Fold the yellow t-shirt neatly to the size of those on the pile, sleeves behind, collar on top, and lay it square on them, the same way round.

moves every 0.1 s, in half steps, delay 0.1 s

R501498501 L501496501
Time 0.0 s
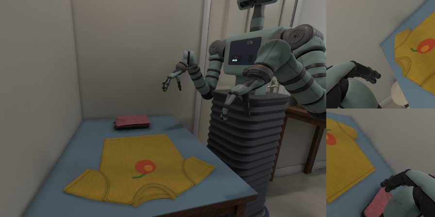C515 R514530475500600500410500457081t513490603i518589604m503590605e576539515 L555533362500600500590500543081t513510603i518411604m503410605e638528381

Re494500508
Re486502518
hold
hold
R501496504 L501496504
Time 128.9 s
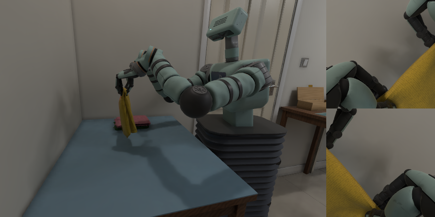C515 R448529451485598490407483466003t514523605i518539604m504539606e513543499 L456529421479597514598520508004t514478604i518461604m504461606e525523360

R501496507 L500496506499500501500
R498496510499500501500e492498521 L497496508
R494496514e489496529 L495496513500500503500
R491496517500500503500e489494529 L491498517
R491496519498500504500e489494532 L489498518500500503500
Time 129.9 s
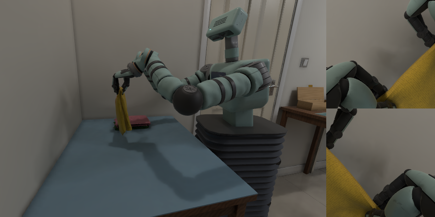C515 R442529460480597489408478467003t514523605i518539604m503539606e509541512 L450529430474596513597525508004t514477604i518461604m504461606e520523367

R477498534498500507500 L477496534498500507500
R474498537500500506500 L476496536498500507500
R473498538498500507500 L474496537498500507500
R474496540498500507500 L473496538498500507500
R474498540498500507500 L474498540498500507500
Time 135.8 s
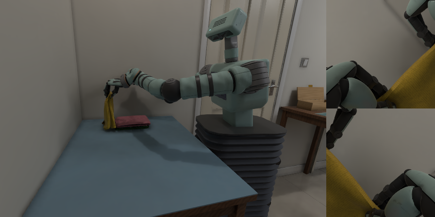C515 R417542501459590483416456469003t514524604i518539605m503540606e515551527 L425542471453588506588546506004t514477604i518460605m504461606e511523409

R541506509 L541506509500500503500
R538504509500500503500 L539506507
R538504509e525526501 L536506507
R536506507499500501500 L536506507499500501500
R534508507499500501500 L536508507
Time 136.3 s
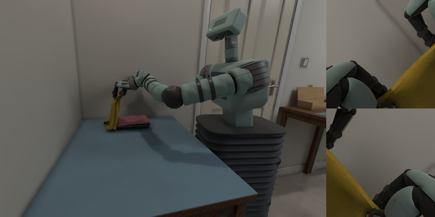C515 R427544504458589483416455469003t514524604i518539605m503540606e522559529 L435545474452588506588547505004t514477604i518460605m504461606e513529407

R532510509 L534510507500500503500
R531510507500500503500 L529510506
R527508505 L527508505e503510497
R522508504 L525508504499500501500
R520508504 L521508502
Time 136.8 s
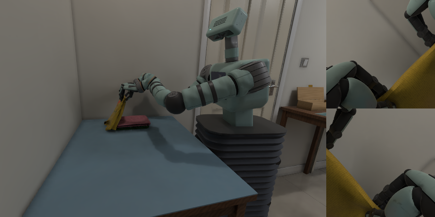C515 R435548506456588482417453470003t514524604i518539605m503540606e529566531 L443548476451587506587549505003t514477604i518460605m504461606e515535406

R518506502500500503500 L518508502500500503500
R515506502 L515506502
R513504502 L513504502
hold
hold
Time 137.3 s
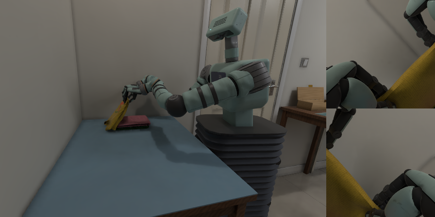C515 R439551507455588482418452470003t514524604i518539605m503540606e534569532 L448551477450586505586550505003t514477604i518460605m504461606e516538407

hold
L503496497
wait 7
R507500499 L507498499500500503500
R511502501500500503500 L511502501
R515502502 L515504502
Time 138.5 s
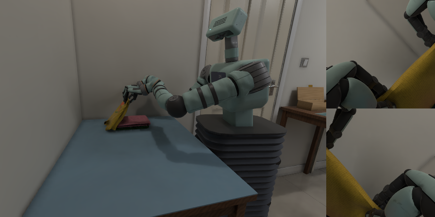C515 R440551507455588482418452470003t514524604i518539605m503540606e534569532 L448551477449586505586551505003t514477604i518460605m504461606e517538406

R517506504500500503500 L518506502500500503500
R520510504498500504500 L521508502498500504500
R522510504 L522512504
R527514505500500503500 L525516504500500503500
R527518505498500504500 L527518505498500504500e507512499
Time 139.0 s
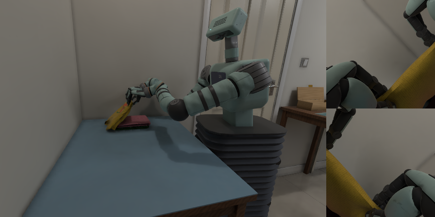C515 R445554509453586481419449470003t514524604i518539605m503540606e540573533 L453555479447585505585553504003t514477604i518460605m503461606e518542407

R527518505498498504500 L528518507500500506500
R529520506500498506500 L529522506500500506500
R531524507500500506500 L531522504498500504500
R531524507498500504500e541518495 L532524506498500504500
R529524506498500504500e540516496 L529524506498500504500
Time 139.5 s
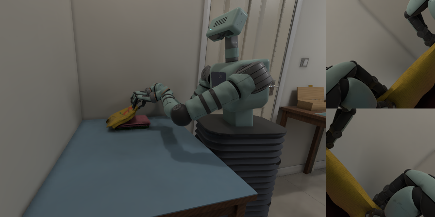C515 R452561511449584480422445471003t514524604i518539605m503540606e551578535 L461561481443582504582556504003t514476604i518460605m503461606e522547407

R529524506498500504500e541514500 L529524506498500504500
R528524507498500504500e539512505 L528524507498500504500
R525522507498500504500e539506519 L527524505498500504500
R524520505498500504500e537502531 L525522504498500504500
R522520504e533502524 L522520504500500503500
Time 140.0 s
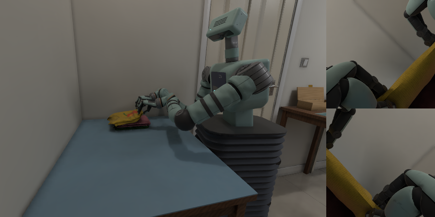C515 R459568513446581479424442472003t514524604i518539605m503540606e563581536 L468569483440580502580560503003t514476604i518460605m503461606e525553408

R521518502500500503500 L520516504500500503500
R518512502 L518512502500500503500
R515510502500500503500 L515512502500500503500
R511508501 L511508501
L507502499
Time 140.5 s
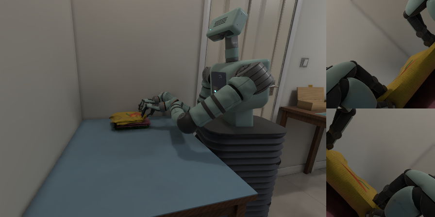C515 R464574514444580479425440472003t514524604i518539605m503540606e572582539 L472574484438579502579562502003t514476604i518460605m503461606e529557409

R503498500
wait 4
R501496499
L500496500
hold
R501496499
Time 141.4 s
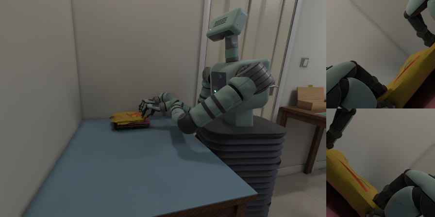C515 R464574514444580479425440472003t514524604i518539605m503540606e572582540 L472574484438579502579562502003t514476604i518460605m503461606e529557410

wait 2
L503498497
R504496499
R506498500 L504498499
R508498500500500503500 L507498499500500503500
R510500502 L507500499
R510500502 L506500500
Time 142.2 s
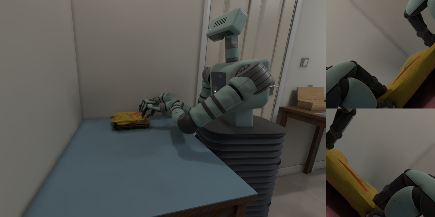C515 R465574514443579479426439472003t514524604i518539605m503540606e573582540 L473574484438578502578562502003t514476604i518460605m503461606e529557410

R511502501 L506502500
R511502501 L507502499500500503500
R513504502500498503500 L508504500
R513504502 L508504500e499498501
R511504503499500501500 L508504500
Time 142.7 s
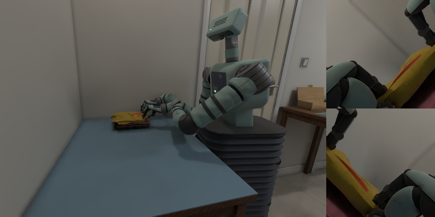C515 R467576515442579478426438472003t514524604i518539605m503540606e576582541 L474576485437577502577563502003t514476604i518460605m503461606e530558410

R511504503 L508506500499500501500
R511506501 L508506500
R508506500500500503500 L508506500501500501500
R507504502 L508506500501500501500
R507506502 L506504500
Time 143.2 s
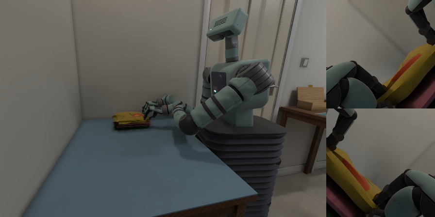C515 R470577516441578478427437473003t514524604i518540605m503539606e580582541 L476578485436577502577564502004t514476604i518460605m503460607e531559410

R506506500 L506504500
L503504500500500500500
R501504499
hold
hold
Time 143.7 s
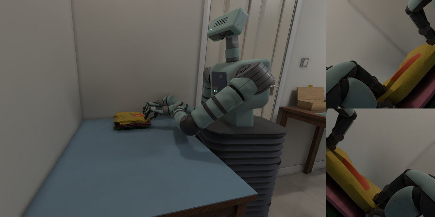C515 R471578516441577477428437473003t514524604i518540605m503540606e581582542 L477578486435576502576565502004t514476604i518460605m503460607e531559411

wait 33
R499502499
hold
R497502497 L497502497
R494502497 L494502497
L494502497
R494504497 L494502497
L493502495
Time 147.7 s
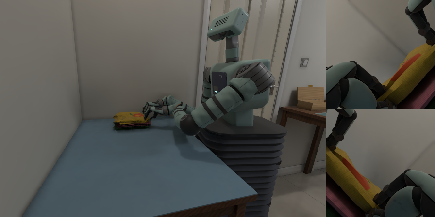C515 R470578516441577477428437473003t514524604i518540605m503540606e581582542 L476578486435576502576565502004t515476604i518460605m503460606e531559411

R496502498
R496500498 L496500496
R497498497 L497496497
R500494497 L497494497
R500492497i496477486
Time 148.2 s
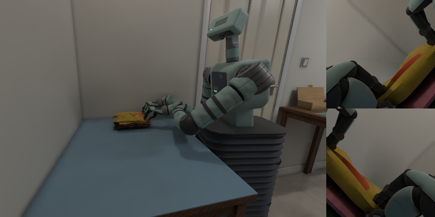C515 R469578516441578478427437473003t514524604i518540605m503540606e580582542 L476578485436576502576564502003t515476604i518460605m503460606e531559410

L500494497
R500496497
R501496499
hold
hold
Rt503535484 Lt502466485i496523486m501513491
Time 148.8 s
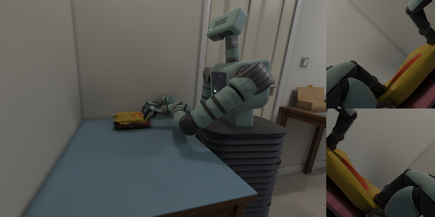C515 R469577516441578478427437473003t514524604i518540605m503540606e579582542 L475577485436576502576564502003t515476604i518460605m503460606e531559410

Rt502527489i498486492m501494495 Lt501474490i498514492m501506495
Rt500510497i500505500m500510500 Lt499491498i500496500m500492499
Rt499497500i500517501m499519501 Lt498503500i500484501m499485500
Rt499494501i500518501m498515500 Lt498505500i500482500m498483499
Rt498491501i499516499m499513499 Lt498507501i499483499m499485499
Rt499495500i500507499m500505498 Li500492499m500493499
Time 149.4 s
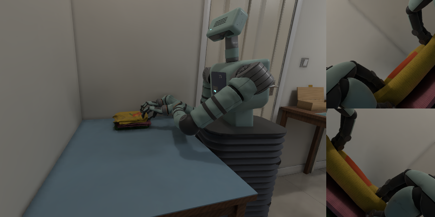C515 R469577516441578477427437473021t513523604i518556606m503556606e579582542 L475577485436576501576564502021t513478604i518444606m503445605e531559410

Ri500501499m500502499 Lt500502500i500499500m500498500
Rt500497500 Lt500501500
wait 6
L504496499
R504496499t499498501 L506496500
R508496500 L507496499
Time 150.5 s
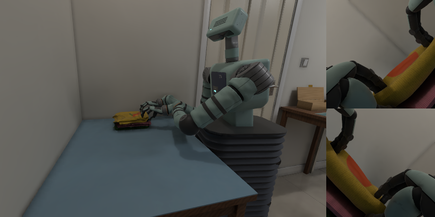C515 R469577516441578477427437473027t513520604i518559605m503559605e580582542 L475577485436576501576564502027t513481604i518441605m503441605e531559410

R510496502501500499500 L508496500
R511496501 L511498501500500497500
R513496502t500498500 L514498501
R515496502501500499500t501500500 L515496502
R515496502500500497500e509500495 L515496502501500499500e500500503
